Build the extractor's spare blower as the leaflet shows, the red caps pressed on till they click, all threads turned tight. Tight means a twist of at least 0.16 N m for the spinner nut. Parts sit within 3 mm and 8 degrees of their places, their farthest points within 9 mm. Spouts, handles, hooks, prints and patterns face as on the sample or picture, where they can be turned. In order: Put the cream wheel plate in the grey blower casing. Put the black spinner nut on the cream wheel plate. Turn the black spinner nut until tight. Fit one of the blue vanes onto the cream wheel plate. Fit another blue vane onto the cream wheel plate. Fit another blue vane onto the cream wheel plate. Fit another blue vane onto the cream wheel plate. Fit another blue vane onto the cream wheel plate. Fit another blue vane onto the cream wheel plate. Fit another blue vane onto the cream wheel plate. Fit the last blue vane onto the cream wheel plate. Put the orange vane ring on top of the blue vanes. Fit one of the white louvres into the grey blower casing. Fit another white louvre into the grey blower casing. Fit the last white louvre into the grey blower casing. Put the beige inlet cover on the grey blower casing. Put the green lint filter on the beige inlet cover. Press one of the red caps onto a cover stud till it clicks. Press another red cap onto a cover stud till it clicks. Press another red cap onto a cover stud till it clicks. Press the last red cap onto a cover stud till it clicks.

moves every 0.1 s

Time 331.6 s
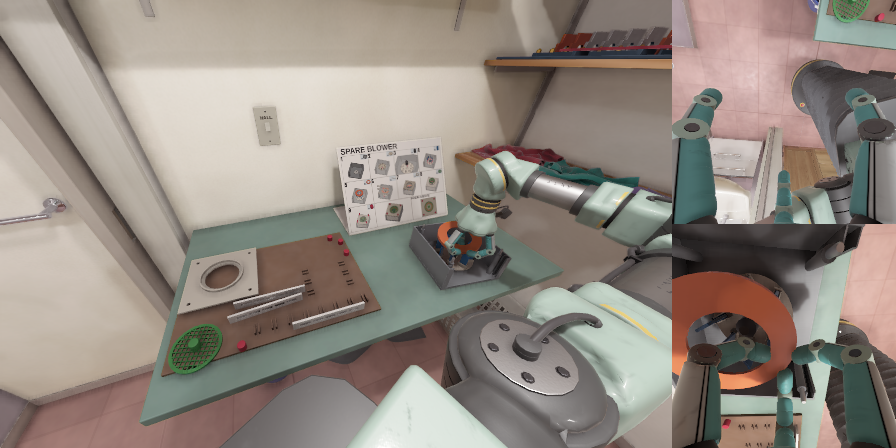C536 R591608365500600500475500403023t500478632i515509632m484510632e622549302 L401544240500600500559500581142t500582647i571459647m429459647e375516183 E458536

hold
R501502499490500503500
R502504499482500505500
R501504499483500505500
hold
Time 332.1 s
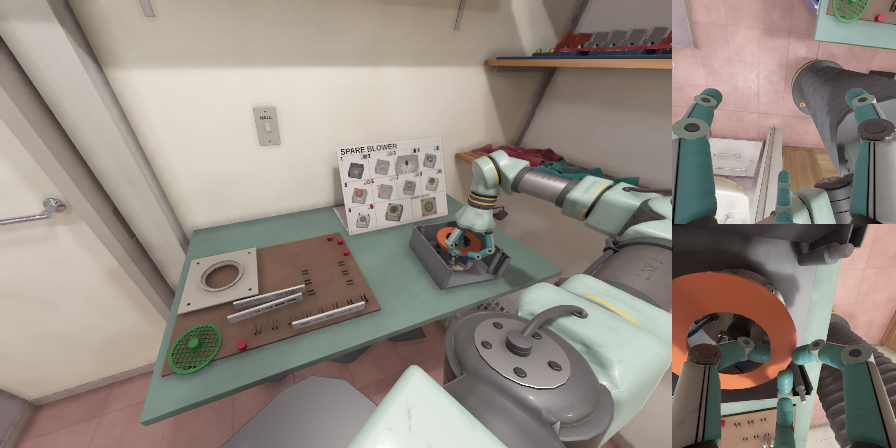C536 R591610364495598483476482405023t500478632i515509632m484510632e619548308 L401544240500600499559500581142t500582647i571459647m429459647e375516183 E458536

hold
hold
hold
hold
R501501499
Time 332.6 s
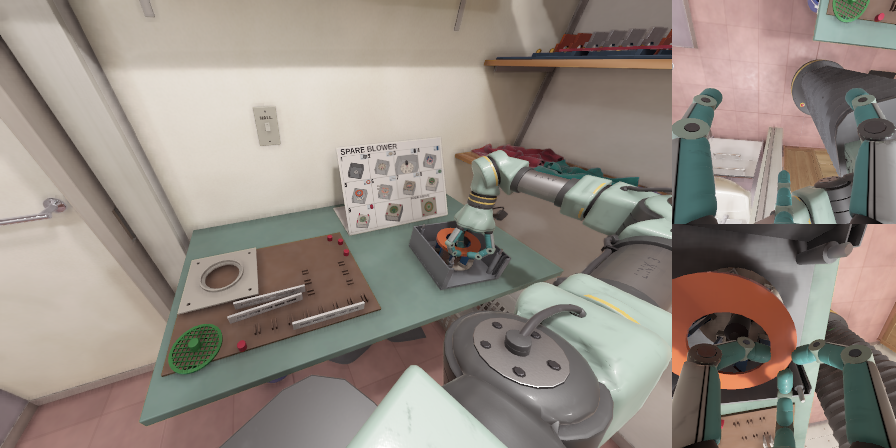C536 R591610364495598482476481405023t500478632i515509632m484510632e619548309 L401544240500600500559500581142t500582647i571459647m429459647e375516183 E458536

R501503499
R501505498
R500504498
R500503498500500500500
Rt500503499i498497498m500497499
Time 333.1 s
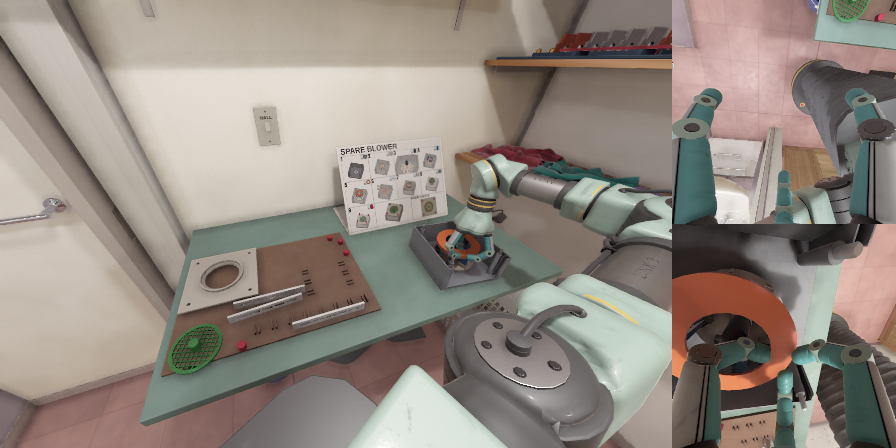C536 R591612364495598482476481405023t500478631i515509632m484510632e619548309 L401544240500600500559500581142t500582647i571459647m429459647e375516183 E458536

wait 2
R500499499t500502499i499498498
R500498499t500501500i500499500m500499500
Rt500499500i501500500m499500500
R500497499t500497500i502501500m498501500
R500493499t500496500i503502500m497502500
R500487499t500495500i504502500m496502500
R500478499t500493500i509505500m491504500
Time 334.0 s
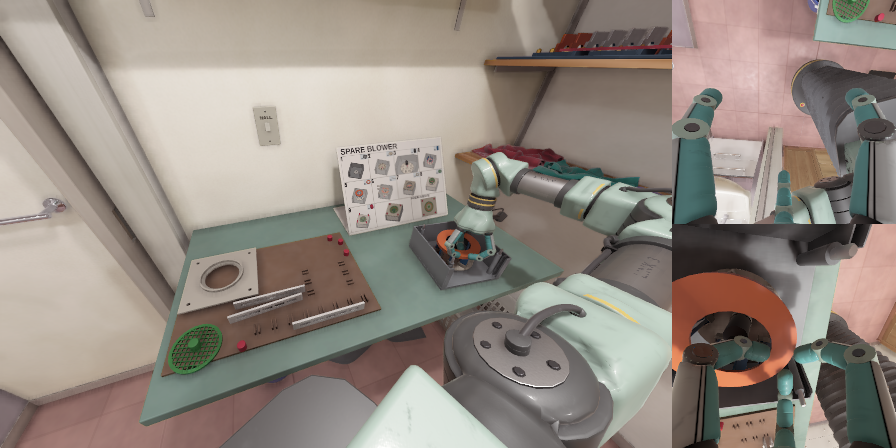C536 R591610364495598482476481405029t500474632i518511632m482512633e619547309 L401544240500600499559500581142t500582647i571459647m429459647e375516183 E458536

R500471498t500495501
R500468498i507503500
R499469498
R499478499
Re499500502
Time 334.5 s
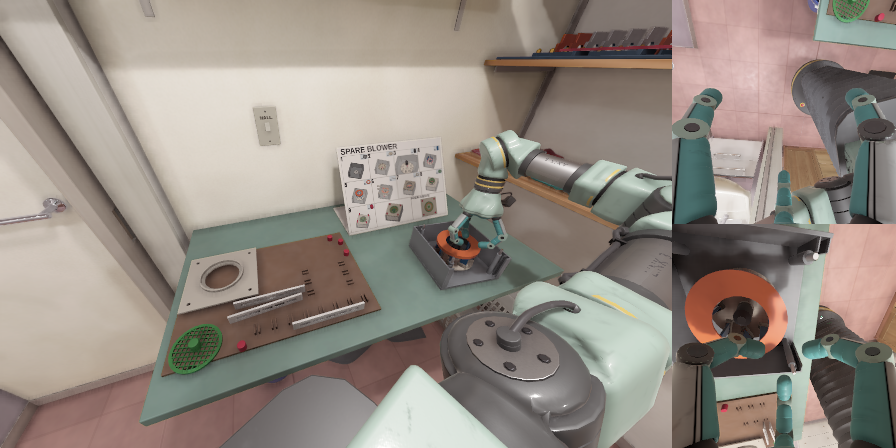C536 R591599364495598482476481405044t500469633i526515632m474515633e618543308 L401544240500600500559500581142t500582647i571459647m429459647e375516183 E458536

hold
hold
hold
R501498507501506499500t500502500i496498500m503498500
R501498517502512497500t500503500m504497500
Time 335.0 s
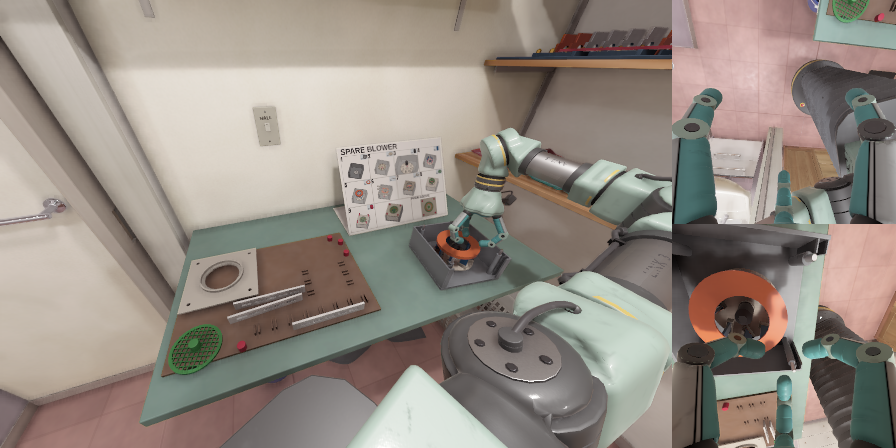C536 R591598364495598482476481405045t500469633i526515632m474515633e618544309 L401544240500600500559500581142t500582647i571459647m429459647e374516183 E458536

R501498524503516496500i496498500m504497500
R501499526504516496500t500506500i496498500m504497500
R501499525504516497500i496498500m504498500
R501498525504516497500i496498500m504498500
R501498525504516497500t500503500i496498500m504498500
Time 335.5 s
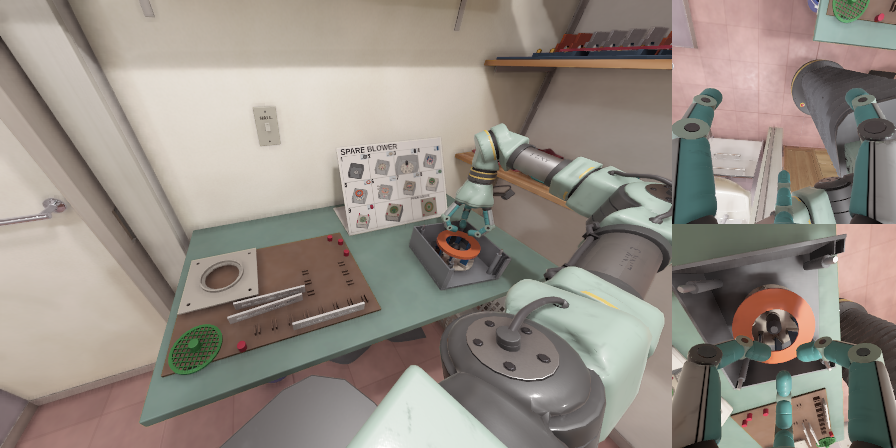C536 R592598375496599488453487413031t500476633i520512632m480512633e614546316 L401544240500600499559500581142t500582647i571459647m429459647e375516183 E458536

R501499525504516497500t500503500i496498500m504498500
R502501525504517497500t500503500i496498500m504498500
R501504523504517497500t500504500i496498500m504498500
R501511516505516497500t500504500i496498500m504497500
R500518508505516498500t500504500i496498500m504497500
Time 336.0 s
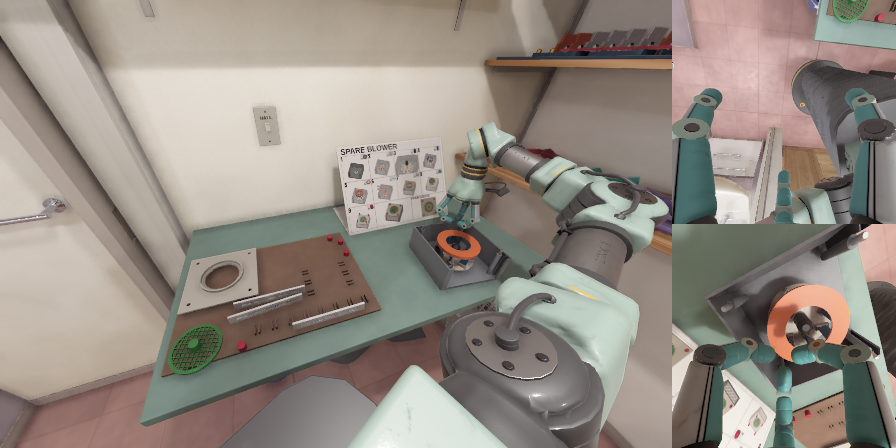C536 R593600388498600494430495429019t500481633i514509633m486508633e610549323 L401544240500600500559500581142t500582647i571459647m429459647e375516183 E458536

R500523501505516498500t500504500i496497500m504497500
R500522499504515499500t500504500i496497500m505498500
R500515498503510499500t500505500i496497500m505498500
Rt500505500i496498500m505498500
Rt500505500i495498500m505497500
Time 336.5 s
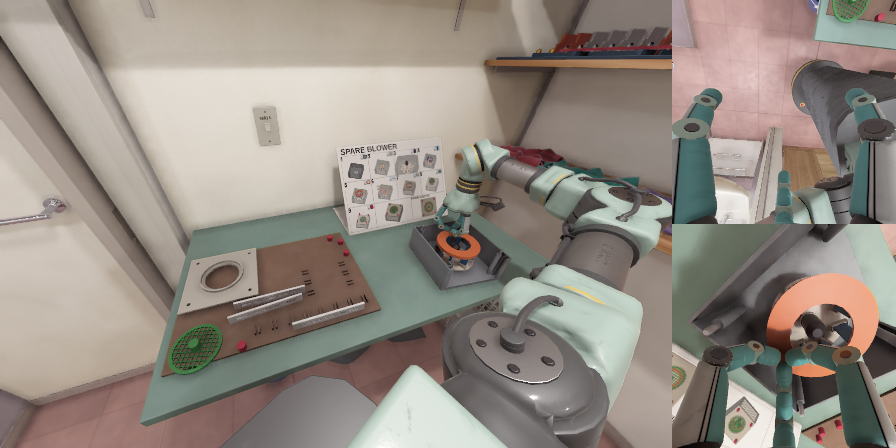C536 R593609389500600500417500444005t500488633i509505633m492505633e611550321 L401544240500600500559500581142t500582647i571459647m429459647e374516183 E458536

Rt500505500i495498500m504497500
Rt500505500i496498500
Rt500505500i496498499
Rt500503498i496498497m505497497
Rt500503497i495497496m506497496
R500498498t500503497i494497496
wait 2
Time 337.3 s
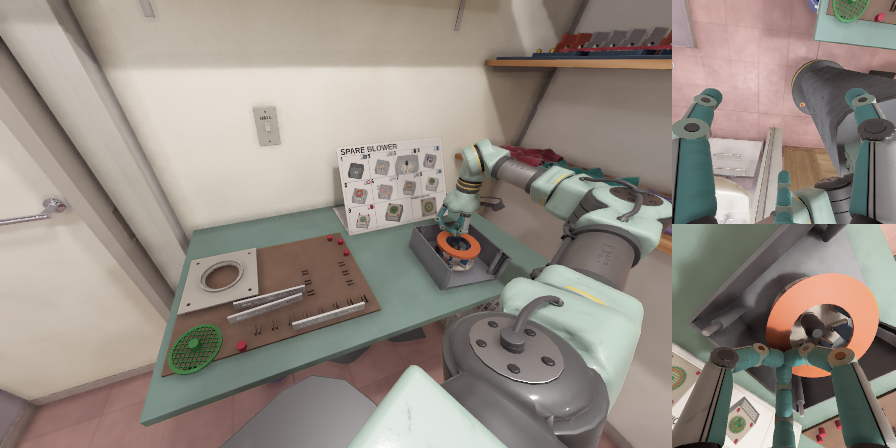C536 R593608389500600500418500443000t500492633i506504634m494503634e612550321 L401544240500600500559500581142t500582647i571459647m429459647e375516183 E458536

hold
R500500499
R500501499i495497497m505497496
R500502499i496497497
R500501499
R500500500m504497496
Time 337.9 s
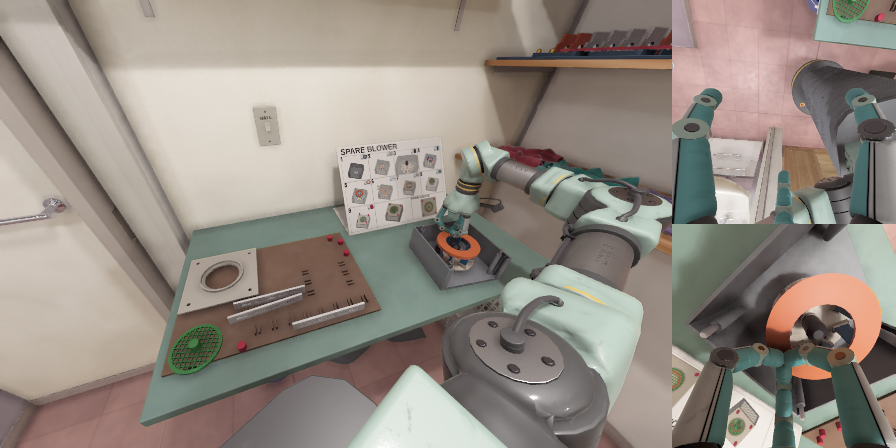C536 R593609389500600500418500443000t500492633i506504634m494503634e612550321 L401544240500600500559500581142t500582647i571459647m429459647e375516183 E458536

hold
R500499501
hold
R500500500
R500501499
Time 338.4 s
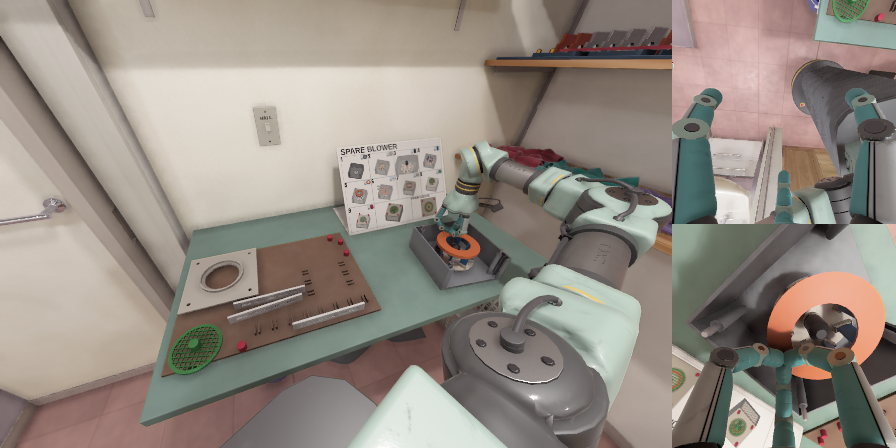C536 R593610390500600500418500443000t500492633i506504634m494503634e611550321 L401544240500600500559500581142t500582647i571459647m429459647e375516183 E458536

R500503498i497497497
hold
R500501497t500503498
Rm504497497
hold
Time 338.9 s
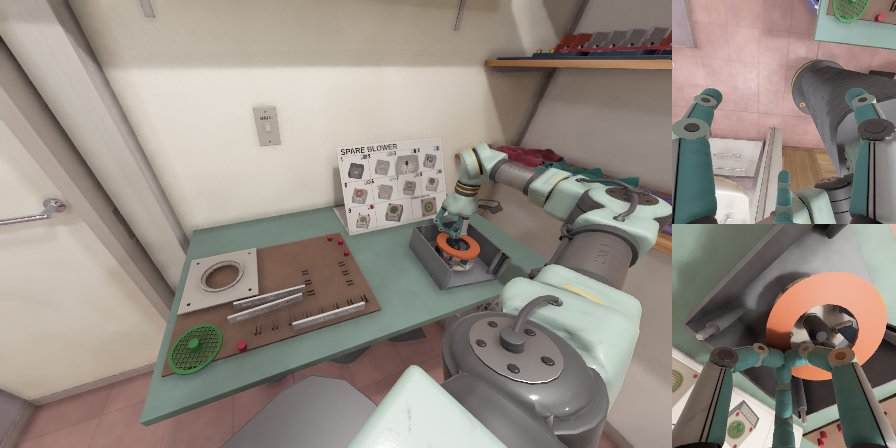C536 R593611389500600500418500443000t500492633i506504633m494503634e611550321 L401544240500600500559500581142t500582647i571459647m429459647e375516183 E458536

hold
R500490498m503497497
R500481498t500498499i502500498m498500498
R500474498t500488500i512506499m488506499e499501502
R500472498t500481501i519510500m481510499
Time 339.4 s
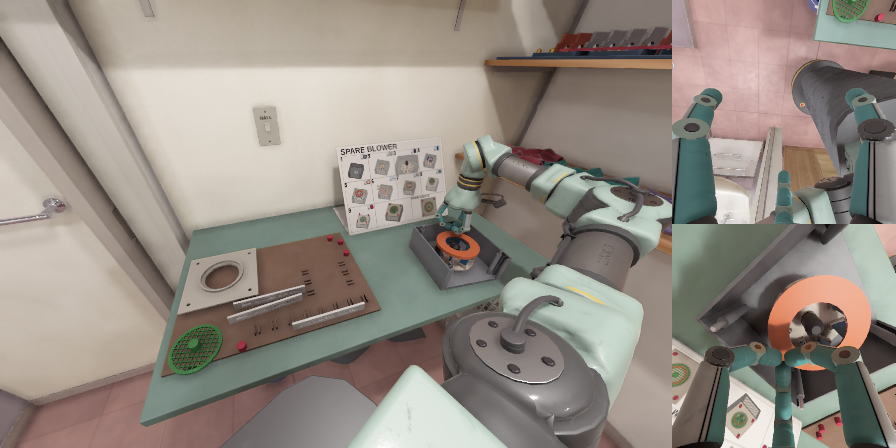C536 R593605389500600500418500443011t500486633i512506632m488505632e611550321 L401544240500600499559500581142t500582647i571459647m429459647e374516183 E458536

R499473499t500482501m483510500
R500476499
R500484499t500496499i504503500
Rm499501500
hold
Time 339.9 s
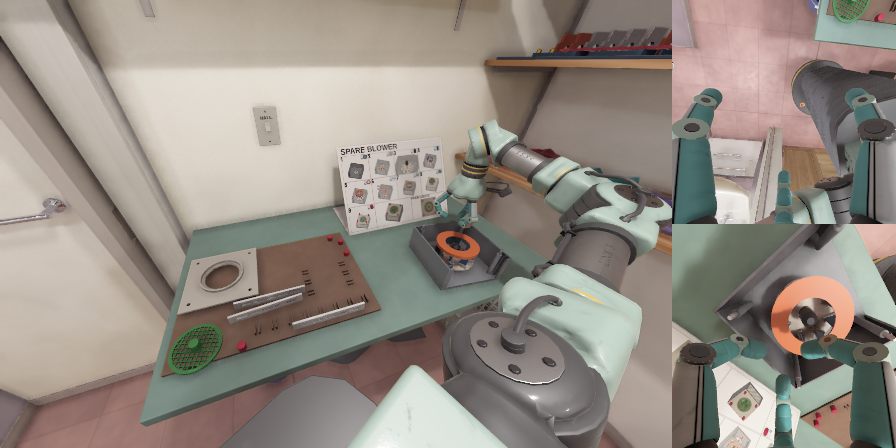C536 R593598389500600500418500443041t500471633i525514633m475514632e611550322 L401544240500600500559500581142t500582647i571459647m429459647e375516183 E458536

hold
Rt500501500
Ri499500500
Rt500494505i505503505m496504505
Rt500478514i519512514m481512514
Rt500462515i531518515m469519515
Rt500454508i537521509m463521509
Ri526515502
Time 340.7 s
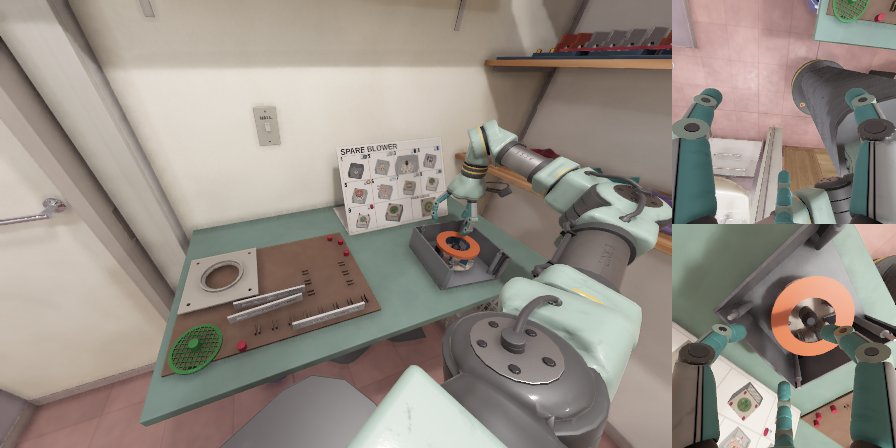C536 R593598389500600500418500443109t500436649i553531649m447531648e611550322 L401544240500600500559500581142t500582647i571459647m429459647e375516183 E458536

Rt500482498i518510498m482510498
hold
hold
R494489494500498500500t500505500i497499500m504498500
R486481489500495500500t500513500i490495500m510494500
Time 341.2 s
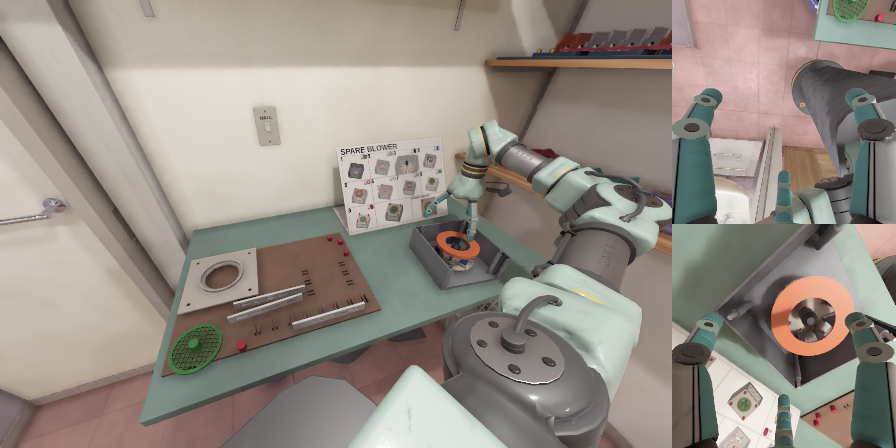C536 R592597389500600500418500443142t500419647i570540647m430540647e611549322 L401544240500600500559500581142t500582647i571459647m429459647e374516183 E458536

R477481483500491500500m510494500
R470488478500488500500t500510499i492495499m509495499
R466496476500487500500t500506499i492495499m509495499
R464501475500487500500t500505500i491495500m510495500
R464504475500487501500t500505500i490494500m511494500
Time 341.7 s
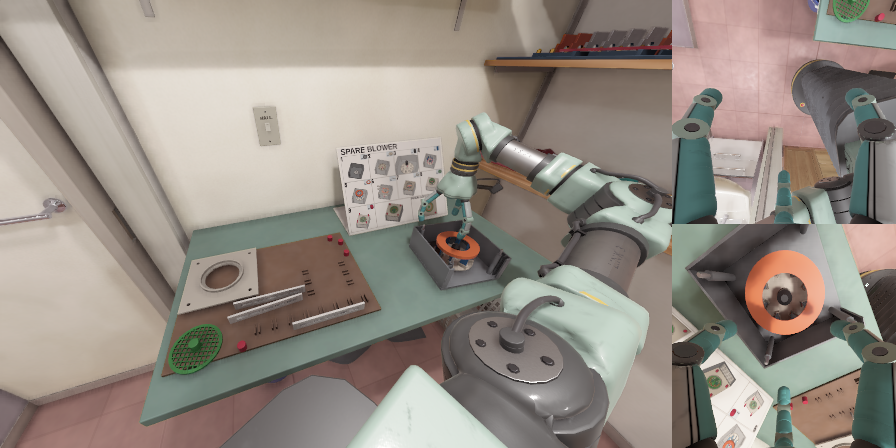C536 R579593381501600500429501430111t500435647i555532647m446531646e612548320 L401544240500600500559500581142t500582647i571459647m429459647e375516183 E458536

R464505475500486501500t500506500i490494500m511494500
R464505475500486501500t500507500i490494500m510494500e498507504
R464506474499486500500t500508500i490494500m511494500e496506506
R464506475500487500500t500508500i490494500m510494500e495507508
R465506475500487500500t500508500i490494500m510494500
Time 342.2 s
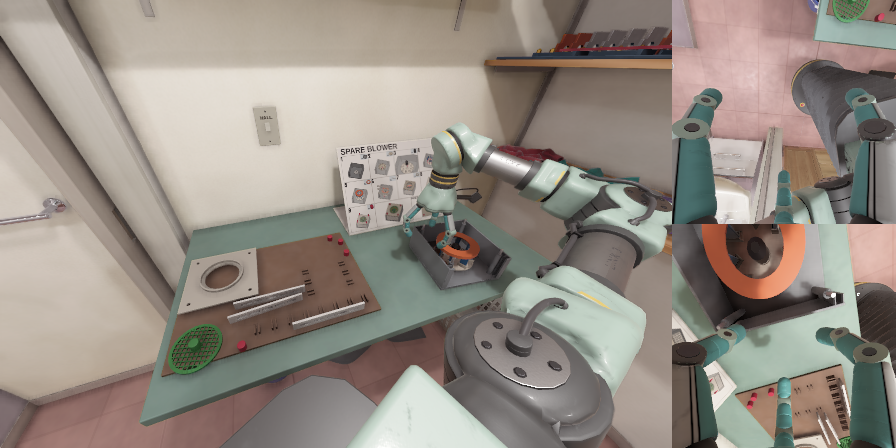C536 R563596370501600500445500416082t500445647i541523647m461523647e612550321 L401544240500600499559500581142t500582647i571459647m429459647e375516183 E458536

R465505475500487501500t500509500i490494500m510494500
R465505475499486501500t500510500i489494500m510494500
R464505475499486500500t500512500i489494500m510494500
R464505475500486500500t500512500i489494500m510494500
R464505475500487500500t500512500i489494500m510494500
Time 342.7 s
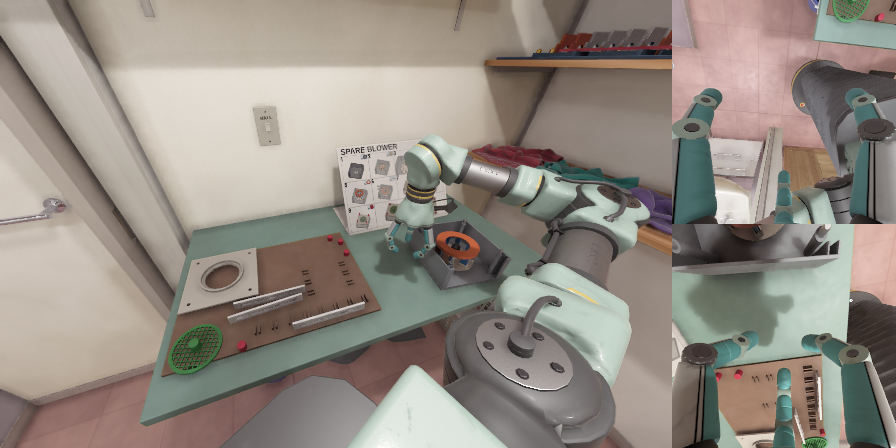C536 R547599359501600500464500407049t500461647i526515647m475514647e607552326 L401544240500600500559500581142t500582647i571459647m429459647e375516183 E458536

R465506475500487501500t500512500i495497500m504497500
R465506475500487501500t500512500i495497500m505497500
R465506475500486501500t500512500i496498500
R465505475500486500500t500502499i494497498m505497498
R465505475499486500500t500503498i491495497m508496497
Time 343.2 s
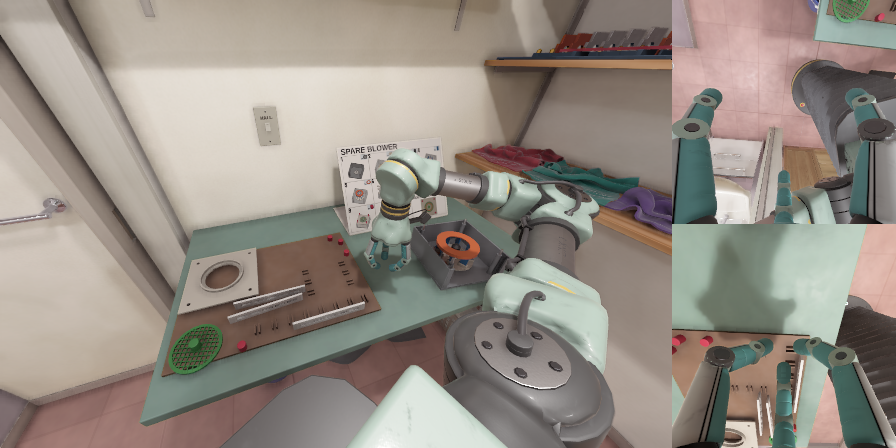C536 R531602349500600500485500401025t500478647i517510647m483510646e599555335 L401544240500600500559500581142t500582647i571459647m429459647e375516183 E458536

R465505475499487500500t500501499i498499499m501500499
R465505476500487500500t500506499i497498498m503498499
R465506476500487501500t500506499i498498498m503499499
R465506475500486501500i497498499m503498499
R465507475500486500500t500499501i504502502m496502502
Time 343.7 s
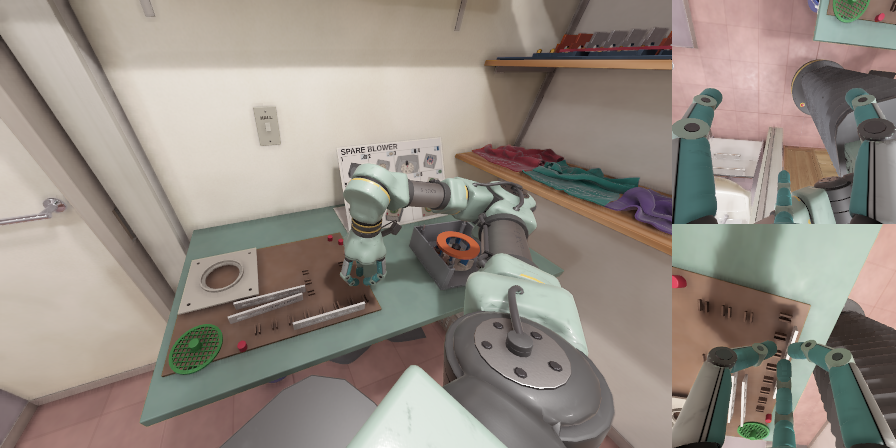C536 R515605338500600500506500400013t500483645i511506644m488507644e583560346 L401544240500600500559500581142t500582647i571459647m429459647e375516183 E458536

R465508475500486500500t500499501i501501501m499500501
R466512476500487500500t500498502i505503502m495503502
R469515478500487501500e457511513
R476520482500489501500
R484521488500492500500
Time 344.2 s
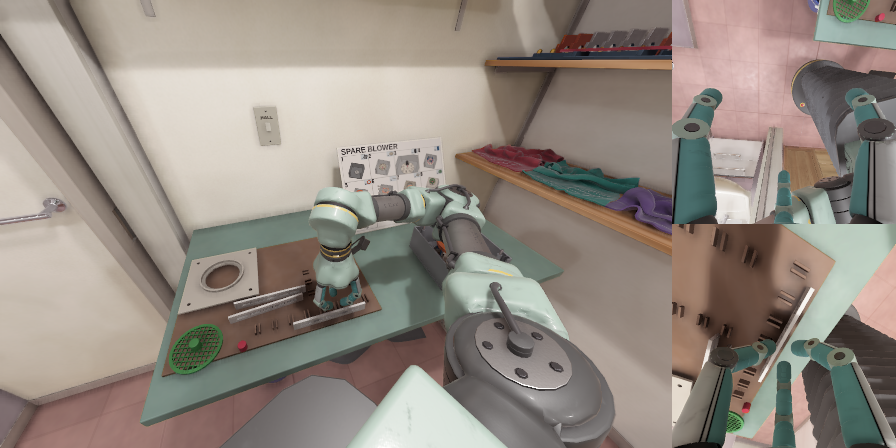C536 R501611329500600500525500403021t500481647i516509646m484509646e564566354 L402544240500600500559500581142t500582647i571459647m429459647e375516183 E458536

R493516493500495500500
hold
R500501499
hold
hold
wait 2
